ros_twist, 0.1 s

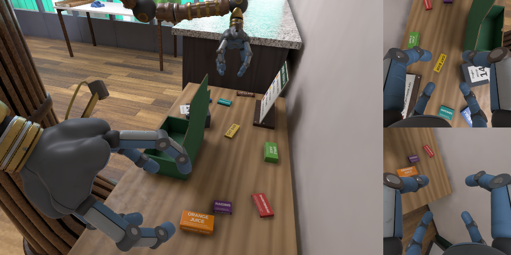R 501 -511 1166, 75 13 -65, 24 -97 8, 106, tips 0 -63 179, 63 0 179, 0 63 179, -63 0 179. L 765 181 1085, -9 -59 -80, -79 -45 42, 91, tips 0 55 179, 55 0 179, 0 -55 179, -55 0 179. Base. Camera 538 -733 1465, 6 80 -60, 100 -4 3

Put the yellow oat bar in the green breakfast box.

right_twist: {linear: {x: 0.047, y: 0.054, z: -0.049}, angular: {x: 0.10, y: 0.07, z: 0.00}}
right_gripper: {position: 0.106}
right_thumb: {thumb_x: 0.000, thumb_y: 0.000, thumb_z: 0.000}
right_index: {index_x: 0.000, index_y: 0.000, index_z: 0.000}
right_middle: {middle_x: 0.000, middle_y: 0.000, middle_z: 0.000}
right_ring: {ring_x: 0.000, ring_y: 0.000, ring_z: 0.000}
left_twist: {linear: {x: 0.000, y: 0.000, z: 0.000}, angular: {x: 0.00, y: 0.00, z: 0.00}}
left_gripper: {position: 0.091}
left_thumb: {thumb_x: 0.000, thumb_y: 0.000, thumb_z: 0.000}
left_index: {index_x: 0.000, index_y: 0.000, index_z: 0.000}
left_middle: {middle_x: 0.000, middle_y: 0.000, middle_z: 0.000}
left_ring: {ring_x: 0.000, ring_y: 0.000, ring_z: 0.000}
cmd_vel: {linear: {x: 0.000, y: 0.000}, angular: {z: 0.00}}
